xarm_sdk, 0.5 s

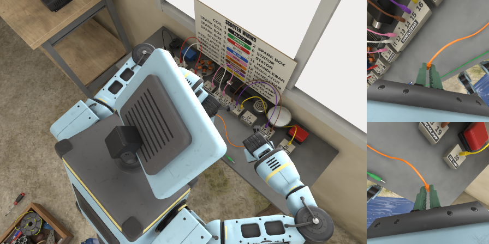R 467 -243 93, 22 -19 -96, 80 -53 29, 10. L 472 59 91, 22 19 -96, -81 -52 -29, 10. Base. Camera 84 -299 1189, 23 35 -91, 70 -71 -10
right.set_servo_cartesian([467.5, -243.4, 93.1, 163.3, 2.0, 55.6])
right.set_gripper_position(74)
left.set_servo_cartesian([471.7, 59.1, 91.4, -163.1, 2.1, -56.8])
left.set_gripper_position(74)
base.move(0.0, 0.0, 0.0)

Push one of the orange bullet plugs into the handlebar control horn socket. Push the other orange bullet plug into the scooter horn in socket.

right.set_servo_cartesian([505.6, -138.2, 126.2, 167.2, -31.8, 32.2])
right.set_gripper_position(0)
left.set_servo_cartesian([506.8, 73.3, 125.1, -166.3, -31.7, -33.4])
left.set_gripper_position(0)
base.move(0.0, 0.1, 0.0)
